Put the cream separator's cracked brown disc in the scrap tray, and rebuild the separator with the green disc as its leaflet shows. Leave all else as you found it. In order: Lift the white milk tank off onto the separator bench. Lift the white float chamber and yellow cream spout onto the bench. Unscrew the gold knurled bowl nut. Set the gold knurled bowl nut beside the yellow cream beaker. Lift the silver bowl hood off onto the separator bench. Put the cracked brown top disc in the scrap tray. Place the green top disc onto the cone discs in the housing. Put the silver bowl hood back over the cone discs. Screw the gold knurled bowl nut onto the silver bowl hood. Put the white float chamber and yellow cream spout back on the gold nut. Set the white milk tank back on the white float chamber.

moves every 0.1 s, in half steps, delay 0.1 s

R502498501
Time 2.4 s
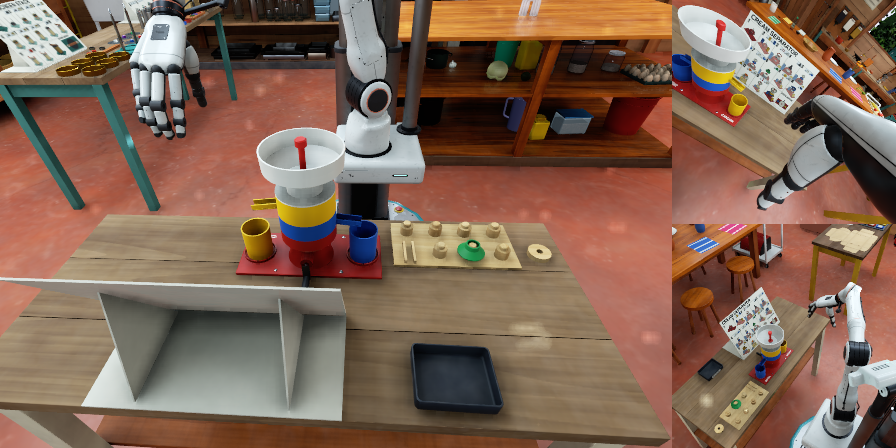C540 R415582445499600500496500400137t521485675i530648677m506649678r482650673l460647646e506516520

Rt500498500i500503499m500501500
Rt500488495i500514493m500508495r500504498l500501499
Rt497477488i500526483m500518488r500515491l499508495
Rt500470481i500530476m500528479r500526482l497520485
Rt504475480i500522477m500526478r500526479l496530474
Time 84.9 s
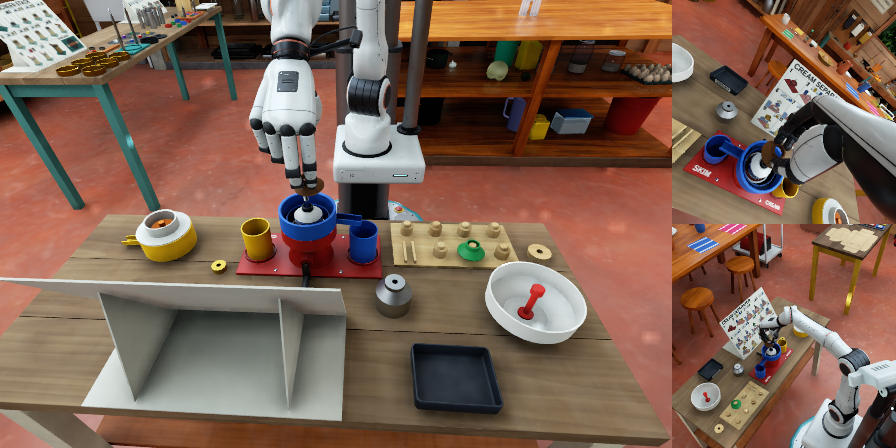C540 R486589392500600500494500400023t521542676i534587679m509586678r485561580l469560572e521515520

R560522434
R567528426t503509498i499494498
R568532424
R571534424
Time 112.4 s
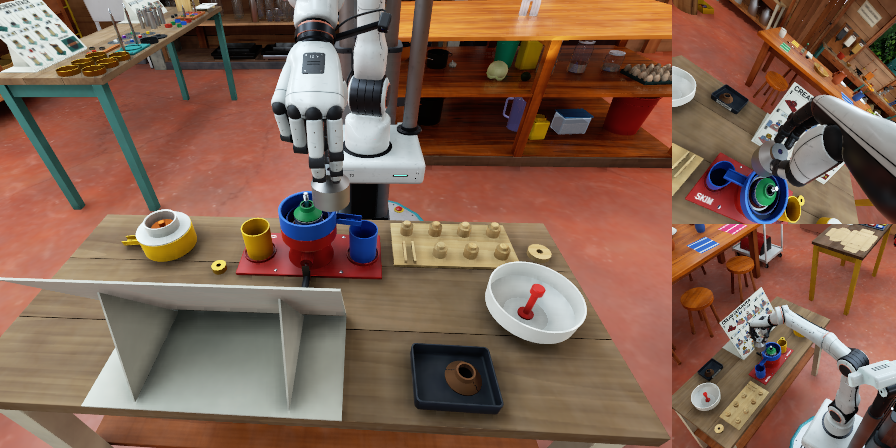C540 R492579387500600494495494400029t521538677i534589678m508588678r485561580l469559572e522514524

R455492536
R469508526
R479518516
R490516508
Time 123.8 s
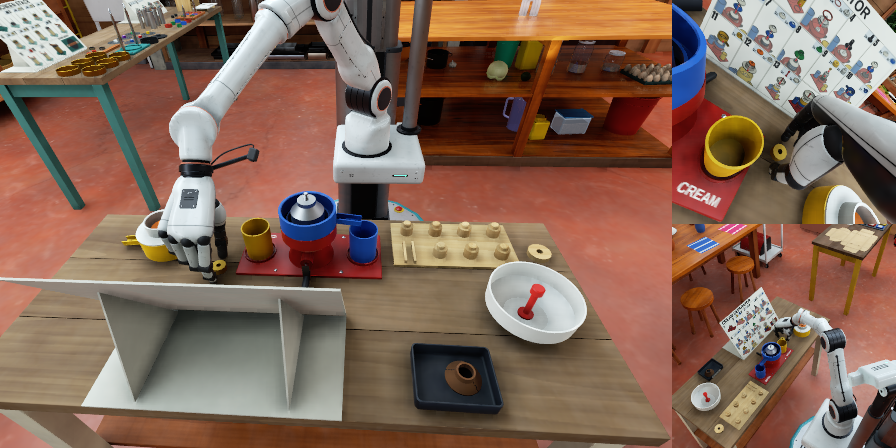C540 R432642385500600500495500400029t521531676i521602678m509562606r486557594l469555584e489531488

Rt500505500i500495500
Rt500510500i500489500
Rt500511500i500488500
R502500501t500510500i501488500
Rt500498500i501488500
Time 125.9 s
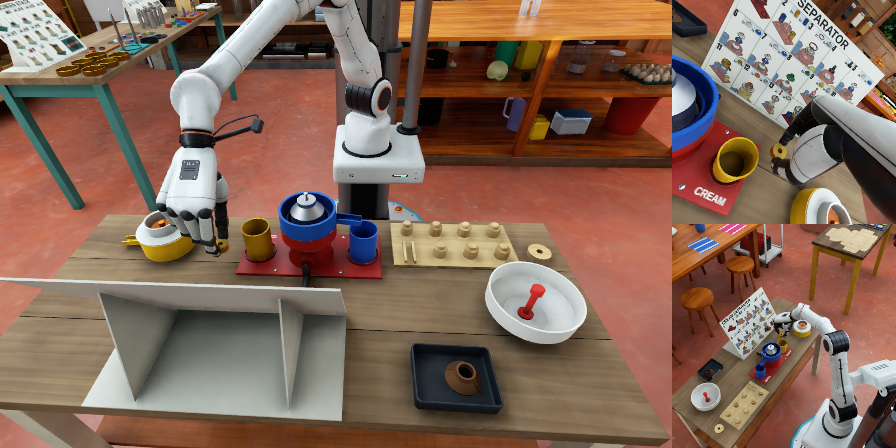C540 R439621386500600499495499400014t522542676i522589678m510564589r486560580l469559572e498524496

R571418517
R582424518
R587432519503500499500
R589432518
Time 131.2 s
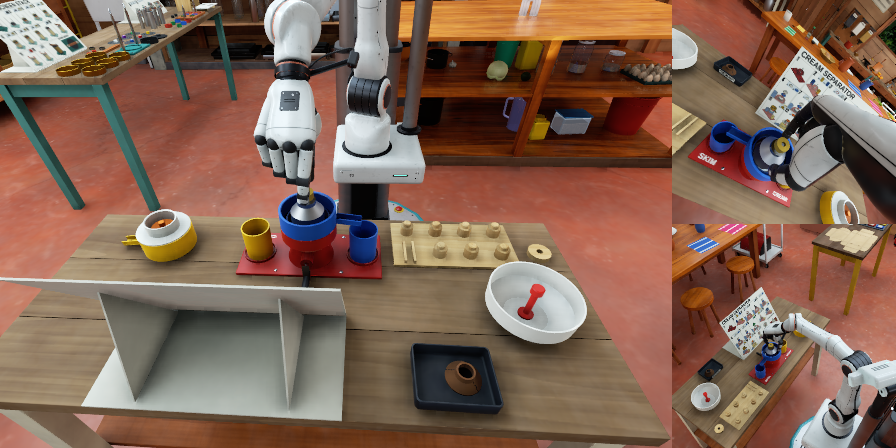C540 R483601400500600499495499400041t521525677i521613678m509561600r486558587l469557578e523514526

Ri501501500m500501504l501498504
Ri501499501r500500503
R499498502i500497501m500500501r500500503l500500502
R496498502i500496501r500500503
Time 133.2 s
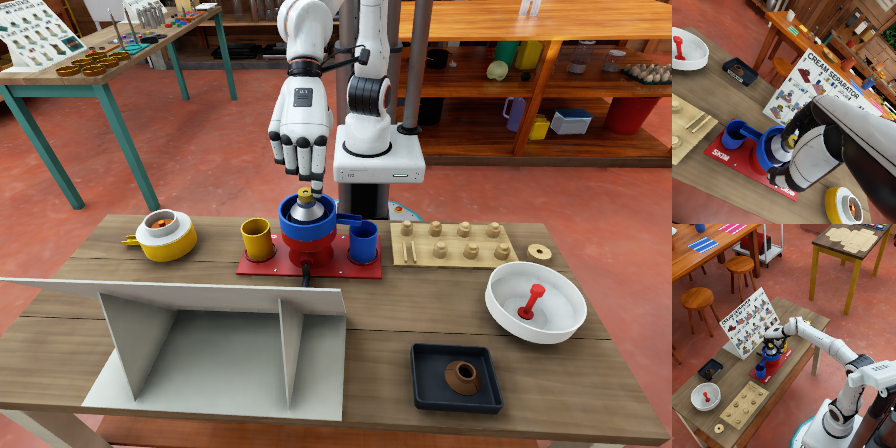C540 R488601402500600500495500400040t521523677i523607678m509562605r486557594l469555585e524514528

R455498501
R461498514
R472498528i499496499
R484500535i499494499
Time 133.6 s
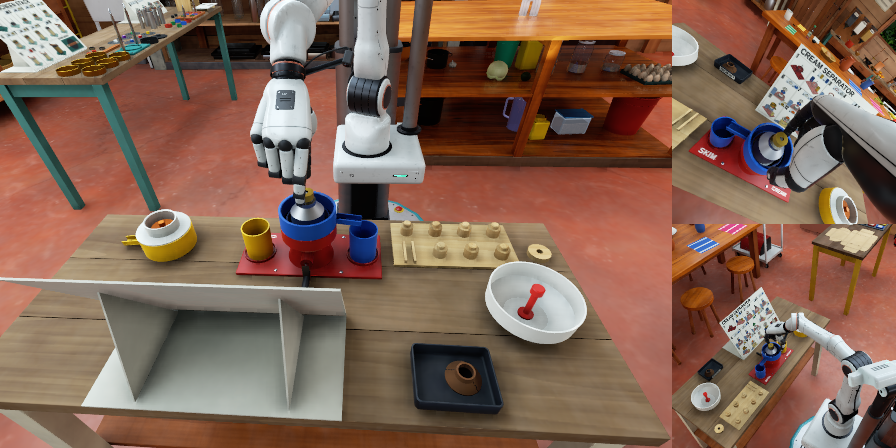C540 R480601403500600500495500400044t521523677i521615678m509562605r486557594l469555585e523514527

R500500535i500493500
R513500533i501493500
R529500526i502492500
R538500518i503492500
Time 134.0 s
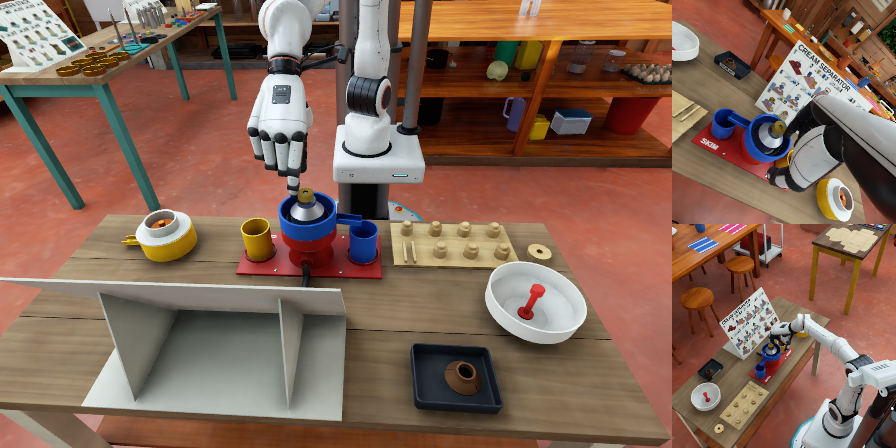C540 R479601410500600499494499400042t521523677i519612678m509561605r486557594l469555585e527514533

R546502502i503496500
R542502488
R530502476i501504501
R517500468i500504501
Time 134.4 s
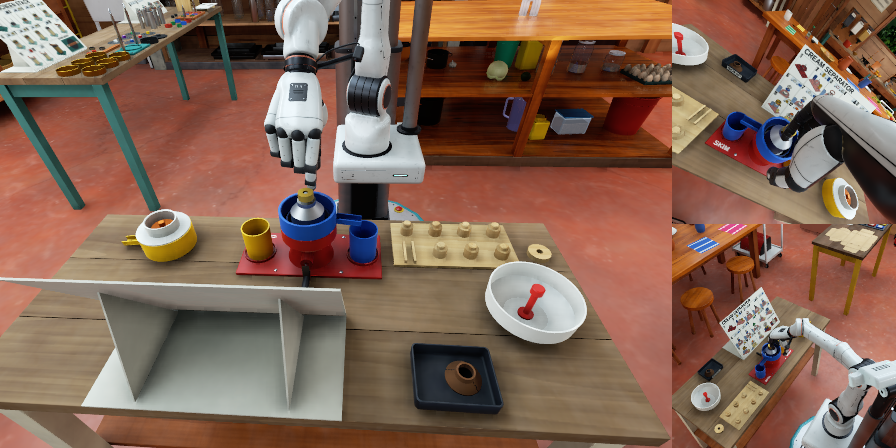C540 R488601409499600500494500400038t521523677i522604677m509562605r486557594l469555585e527515534

R501498468i500506501
R486498469i499506500
R472500476i499506500
R462498486
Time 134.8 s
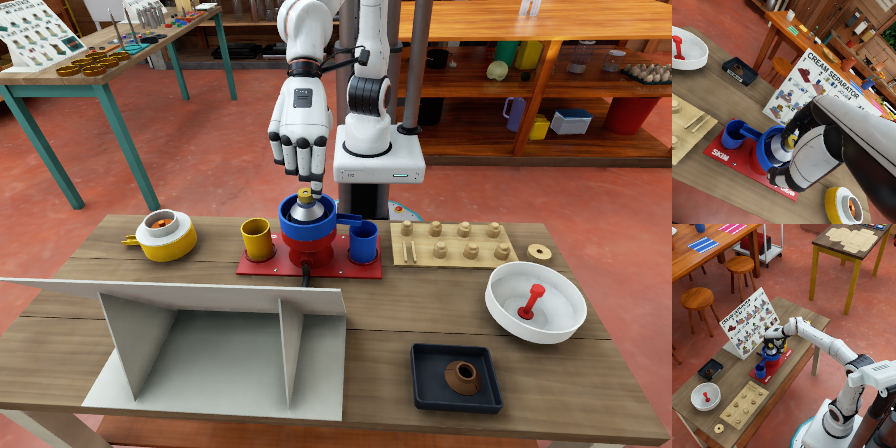C540 R488601402500600500495500400040t521523677i523608678m509562605r486557594l469555585e524514528

R458498501i498502500
R461500514i498498500
R472500528i498495500
R484498535i499494500
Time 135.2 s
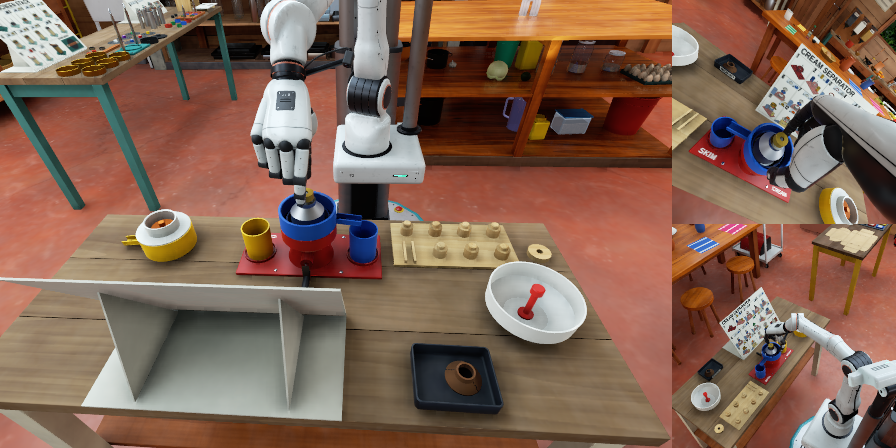C540 R480601403500600500495500400044t521523677i521615678m509562605r486557594l469555585e523514527

R499498537i500493499
R514500536i501493499
R528500528i502492499
R539500516i503494500
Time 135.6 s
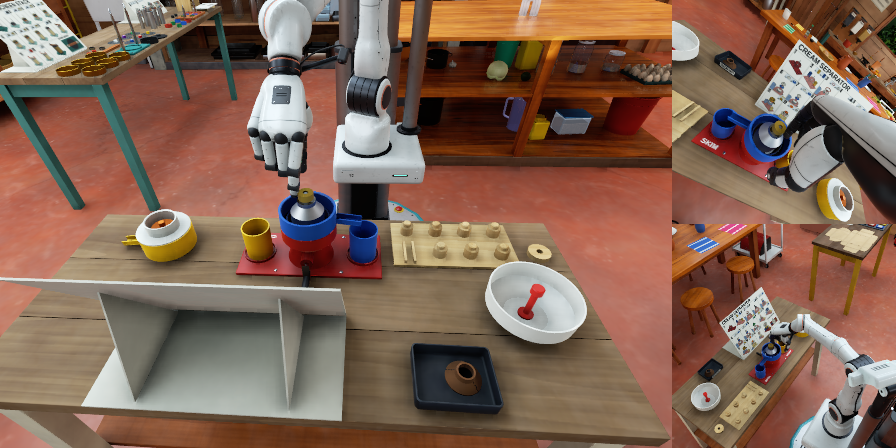C540 R479601410500600499494499400042t521523677i519610677m509561605r486557594l469555585e527514533

R544500500
R539502488i502502501
R528502477i501504501
R516500470i500505501
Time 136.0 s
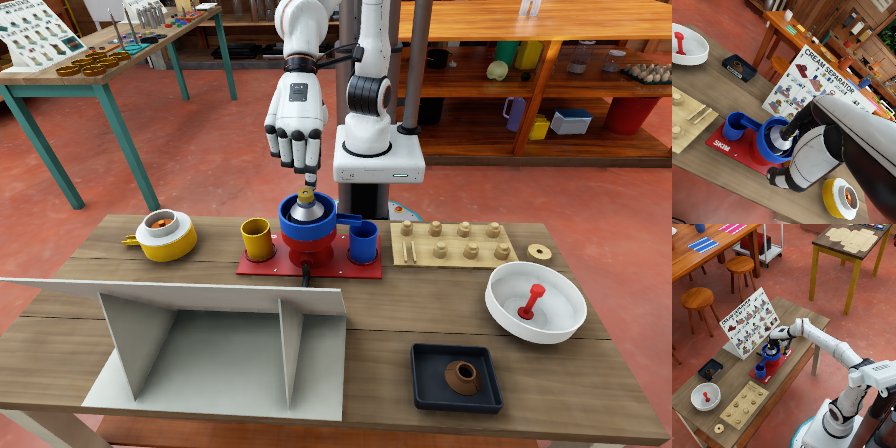C540 R488601409499600500494500400038t521523677i523604678m509562605r486557594l469555585e527514534

R502498466i499505501
R486500469i498507501
R472500476i498505500
R462498486i498505500
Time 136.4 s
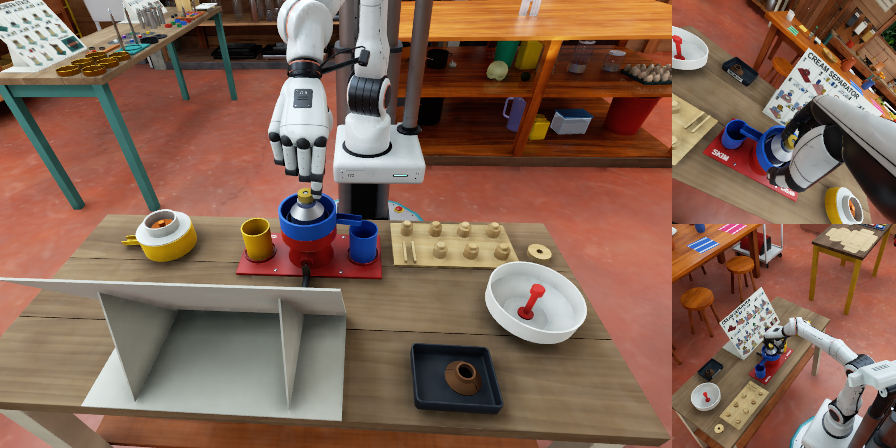C540 R488601402500600500495500400041t521523677i523609679m509562605r486557594l469555585e524514528

R458498501i498501499
R461500514
R472500528i499496499
R484498535i500494500
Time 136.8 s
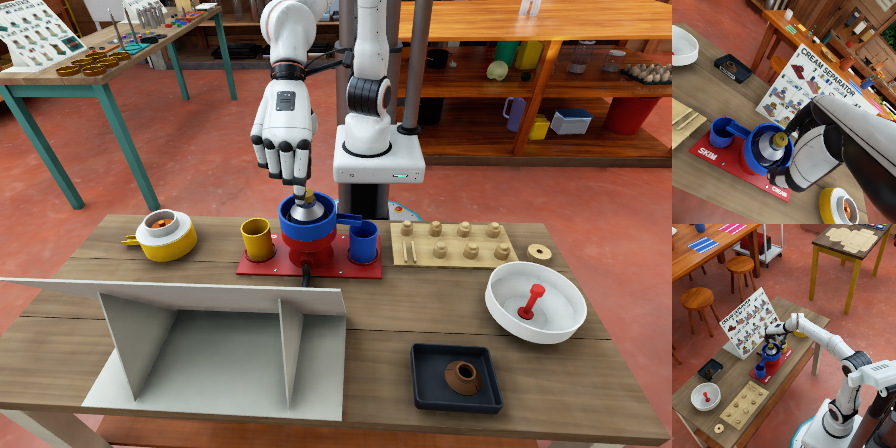C540 R480602403500600500495500400044t521523677i520615678m509562605r486557594l469555585e523514527

R499498537i501493500
R515500534i502493500
R529500526i502492500
R539500516i503493500
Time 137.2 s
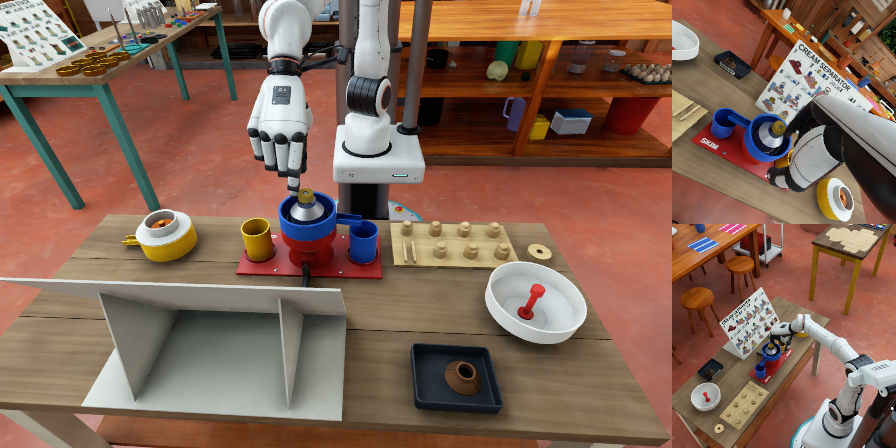C540 R479601410500600499494499400042t521523677i519611678m509561605r486557594l469555585e527514533

R546502502
R541502490i502502500
R528500477i501504501
R517500468i500505501
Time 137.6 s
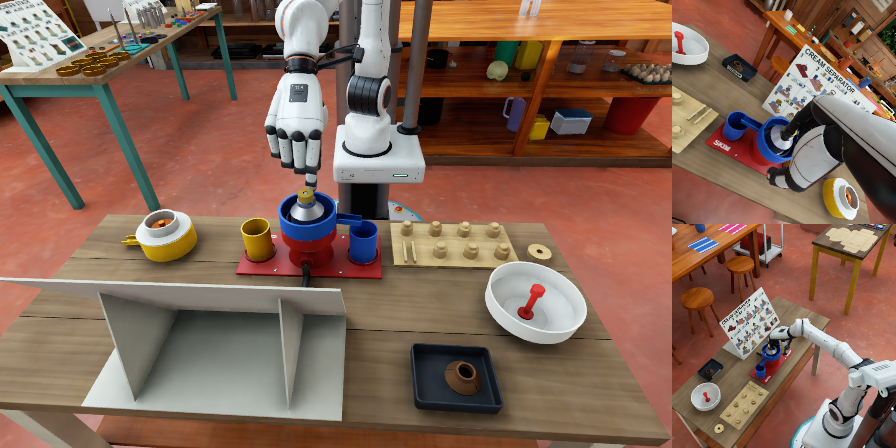C540 R488602409499600500494500400039t521523677i523604678m509562605r486557594l469555585e527515535

R502500466
R486500469i499505500
R474498477i499504500
R462498486i498505500
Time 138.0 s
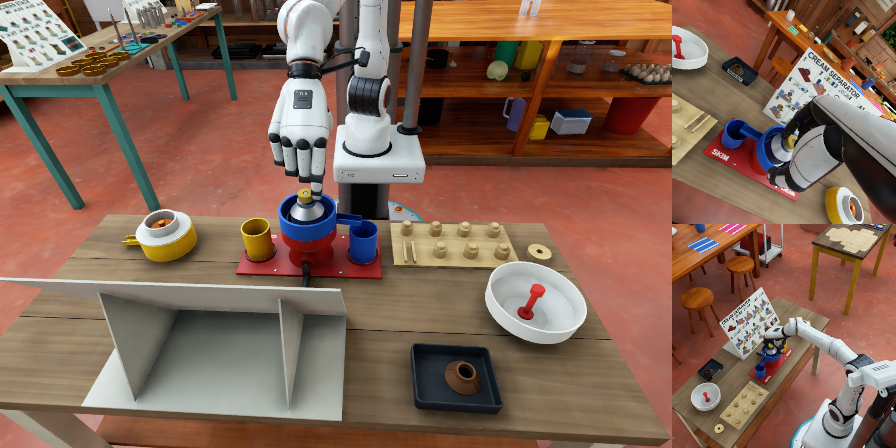C540 R488602402500600500495500400041t521523677i523608678m509562605r486557594l469555585e524514528

R457498502
R462498513i498497499
R477498512i499495499
Ri499494499
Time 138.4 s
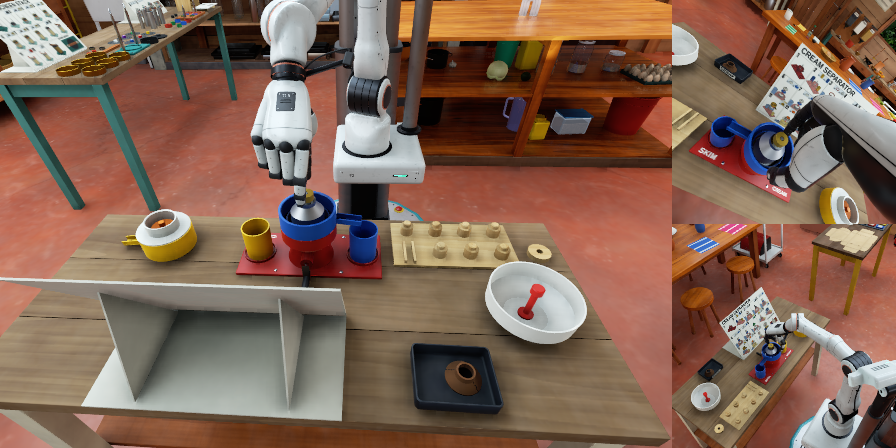C540 R481602402500600500495500400044t521523677i521615678m509562605r486557594l469555585e523514526

R500500504i500495500
Ri500495500
R500500504i501494500
R495500516
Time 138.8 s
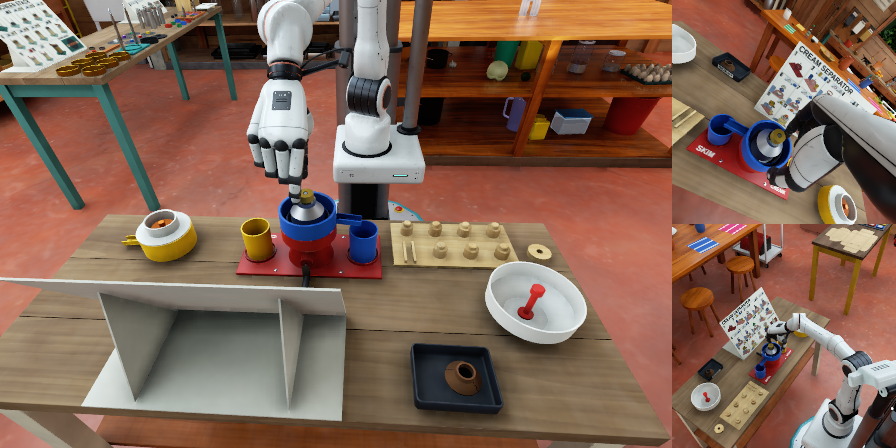C540 R479602403500600500494500400043t521523677i520612678m509562605r486557594l469555585e523514526

R492498530i501493500
R501498538i502492500
R514500536
R529500526i502493500
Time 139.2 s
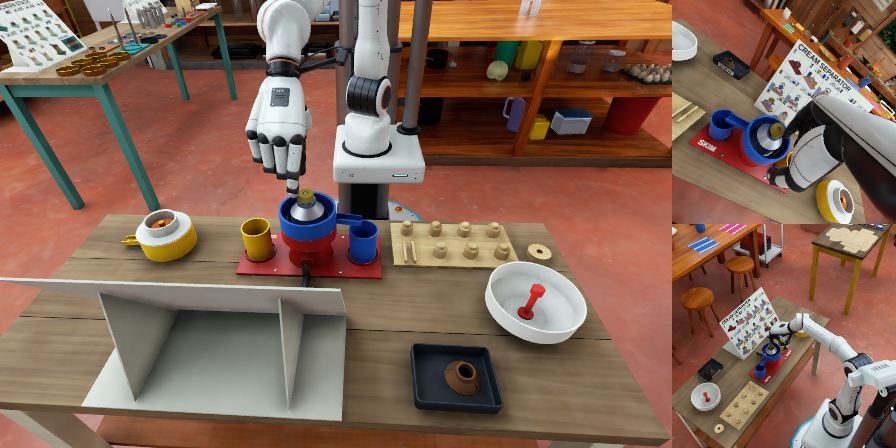C540 R478602408500600499494499400041t521523677i520609678m509562605r486557594l469555585e526514531

R539500516i502496500
R541500501i502500500
R537502489i501503500
R528500477i499505500
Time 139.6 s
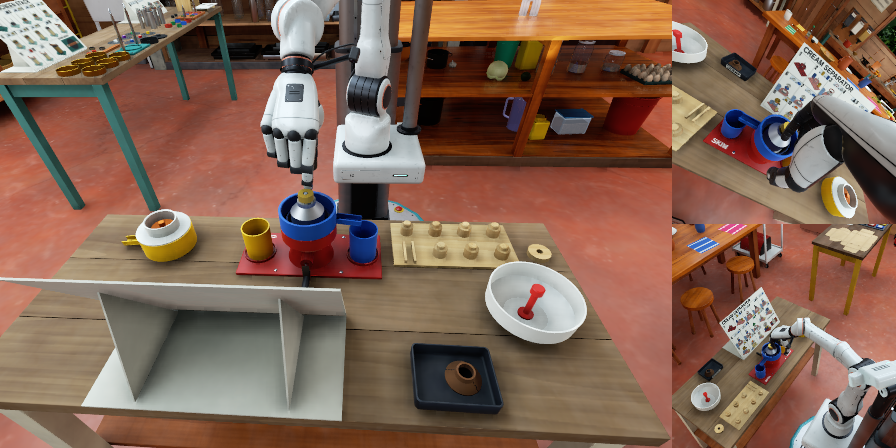C540 R486602410500600499494499400038t521523677i523603678m509562605r486557594l469555585e527515535

R516500470i499505501
R499498467i498506501
R486500469
R472498476i498506500
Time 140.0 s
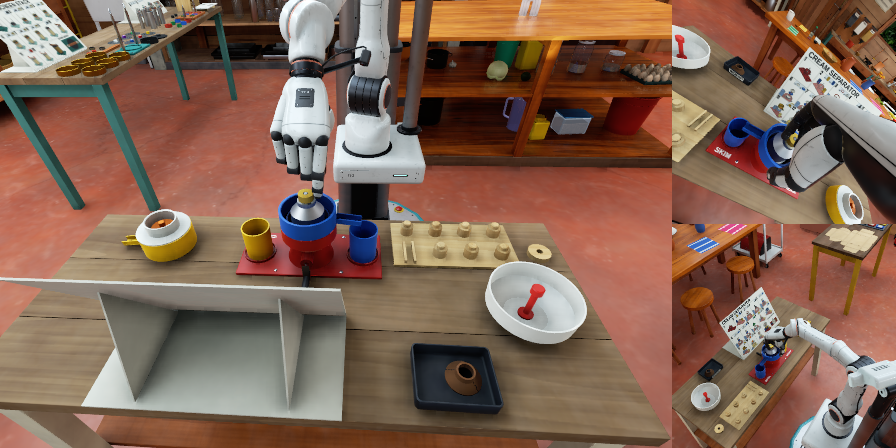C540 R489602404500600500495500400039t521523677i523606678m509562605r486557594l469555585e524514529

R462498486i498506500
R455500501i498502499
R459500515i499498499
R472498528i500496500
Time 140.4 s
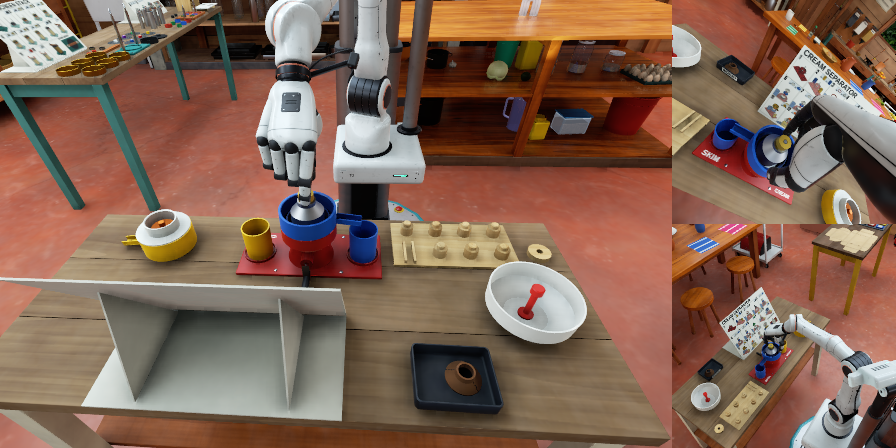C540 R481602402500600500495500400044t521523677i520615678m509562605r486557594l469555585e523514526

R485498533i500495500
R499500537i501493500
R515500534i501492500
R529500526i502492500
